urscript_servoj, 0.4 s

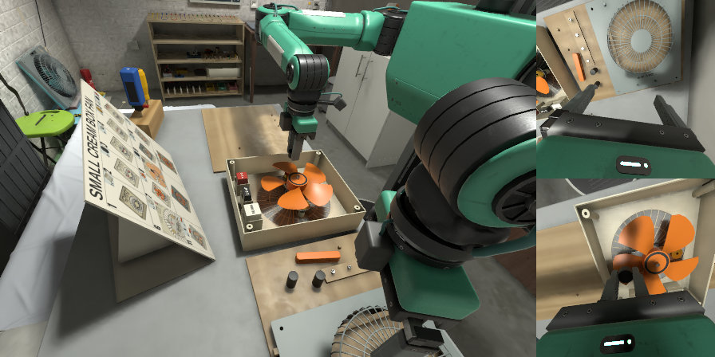R joints 90 25 -93 103 -91 87 -90, 542 -43 922, -1 0 -100, 21 98 0, 25. L joints 94 46 -85 78 90 -99 -3, 687 351 1017, 0 1 -100, 57 82 1, 110. Torso joints 591. Base. Camera 874 393 1302, -39 -64 -66, -89 45 8
servoj([1.5684, 0.4350, -1.6171, 1.7945, -1.5819, 1.5268, -1.5695]) # right
rq_move(198) # right
servoj([1.6381, 0.8043, -1.4757, 1.3590, 1.5754, -1.7239, -0.0496]) # left
rq_move(0) # left
set_torso([0.591])
set_base([0.000, 0.000, 0.0000])

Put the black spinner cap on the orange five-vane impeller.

servoj([1.5722, 0.2836, -1.6302, 1.6513, -1.5775, 1.5088, -1.5618]) # right
rq_move(254) # right
servoj([1.6441, 0.8027, -1.4738, 1.3581, 1.5782, -1.7309, -0.0486]) # left
set_torso([0.587])
set_base([0.000, 0.000, 0.0003])
